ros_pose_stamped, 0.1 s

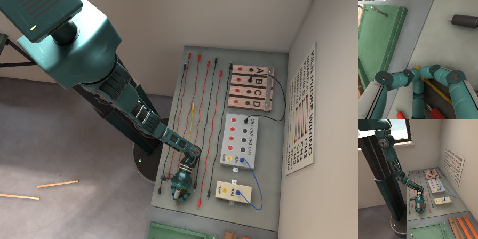R 394 -143 19, 30 -71 -64, -24 59 -77, 3, tips 0 -5 150, 10 6 150, -11 6 151. Base. Camera 550 -42 1247, -33 15 -93, 70 70 -14
pose: {position: {x: 0.3936, y: -0.1428, z: 0.0193}, orientation: {x: -0.177, y: 0.887, z: -0.417, w: 0.084}}
gripper: {position: 0.0026}
thumb: {thumb_x: 0.0000, thumb_y: -0.0049, thumb_z: 0.1500}
index: {index_x: 0.0100, index_y: 0.0058, index_z: 0.1503}
middle: {middle_x: -0.0108, middle_y: 0.0062, middle_z: 0.1507}
base: {forward: 0.0000, left: 0.0000, turn_left: 0.000}

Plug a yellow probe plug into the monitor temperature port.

pose: {position: {x: 0.3936, y: -0.1428, z: 0.0252}, orientation: {x: -0.178, y: 0.888, z: -0.416, w: 0.083}}
gripper: {position: 0.0237}
thumb: {thumb_x: 0.0000, thumb_y: -0.0032, thumb_z: 0.1492}
index: {index_x: -0.0246, index_y: -0.0140, index_z: 0.1182}
middle: {middle_x: 0.0249, middle_y: -0.0140, middle_z: 0.1173}
